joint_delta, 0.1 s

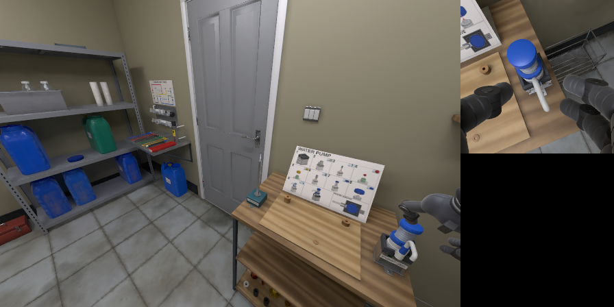R joints 134 37 -121 132 -71 -8 -63, 709 -195 260, 54 -9 -84, -41 -90 -17, 56, tips 0 -40 177, 15 39 178, -15 38 178. Torso joints 572. Base. Camera 127 53 641, 70 57 -42, 63 -78 -1

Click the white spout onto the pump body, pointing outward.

done
